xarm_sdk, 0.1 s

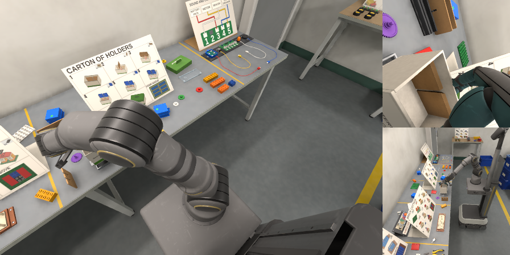R 487 172 914, -5 -47 -88, 100 1 -6, 81, tips 14 -13 102, 17 87 105, 4 81 105. Base. Head -40 55. Camera -5 113 1467, 44 -37 -82, -64 -77 0
arm.set_servo_cartesian([486.6, 171.8, 913.5, -176.1, 27.7, 92.1])
arm.set_gripper_position(850)
arm.move_thumb(13.7, -13.0, 102.3)
arm.move_index(16.7, 87.3, 104.8)
arm.move_middle(3.7, 81.5, 105.5)
base.move(0.0, 0.0, 0.0)
head.move(-40.0, 54.9)

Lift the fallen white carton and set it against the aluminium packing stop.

arm.set_servo_cartesian([487.1, 171.9, 904.4, -175.8, 28.1, 92.3])
arm.set_gripper_position(733)
arm.move_thumb(12.3, -2.1, 104.1)
arm.move_index(15.9, 75.4, 107.9)
arm.move_middle(3.6, 71.0, 105.1)
